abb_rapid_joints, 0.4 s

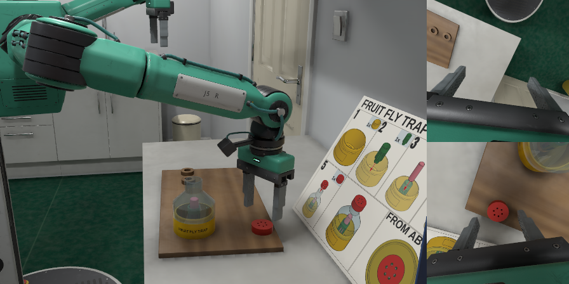R joints -49 96 32 87 95 -73 -19, 478 -664 66, -1 0 -100, -34 94 0, 68. L joints 111 8 -81 102 -67 96 -83, 417 -82 348, 0 0 -100, 0 100 0, 110. Torso joints 652. Camera 108 -1362 461, 34 89 -31, 94 -35 0
T_ROB_R: MoveAbsJ [-49.4,96.2,32.3,87.4,94.9,-73.4,-19.3], vmax, fine, tool0;
T_ROB_R: g_MoveTo 67.8;
T_ROB_L: MoveAbsJ [111.2,8.1,-81.2,102.4,-66.9,96.4,-82.7], vmax, fine, tool0;
T_ROB_L: g_MoveTo 110.0;
Set_torso [652.1];

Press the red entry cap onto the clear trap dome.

T_ROB_R: MoveAbsJ [-49.2,96.6,31.0,87.3,95.2,-72.1,-19.2], vmax, fine, tool0;
T_ROB_L: MoveAbsJ [111.2,8.1,-81.1,102.3,-66.8,96.5,-82.8], vmax, fine, tool0;
